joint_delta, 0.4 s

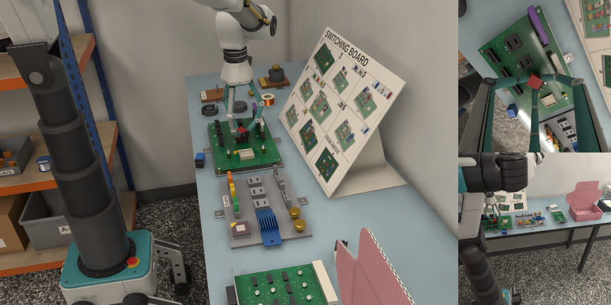R joints 86 26 -121 86 -91 58 -59, 487 -66 40, -2 0 -100, 51 -86 -1, 29, tips 0 -20 199, 19 11 199, -18 11 199. Torso joints 487. Base. Camera 388 -1090 616, 5 84 -53, 99 -12 -9

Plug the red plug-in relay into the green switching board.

R500500500499501500498505t500498500i503501501m498501500 B500500500
